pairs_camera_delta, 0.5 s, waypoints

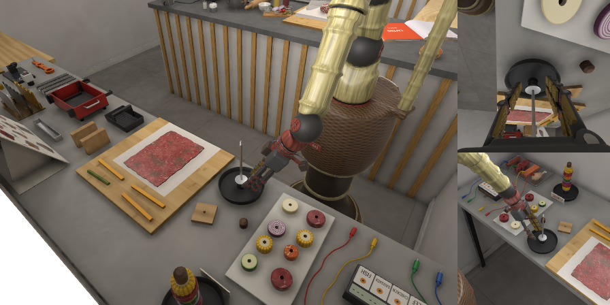R 79 86 923, -44 55 71, -30 65 -69, 58. Base. Camera 759, -4 -73 -68

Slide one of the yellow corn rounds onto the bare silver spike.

position x=+70 y=+37 z=-76 rotation rx=-0.8 ry=-24.7 rz=-22.9 | base forward=+0 left=+0 turn_left=+0.0
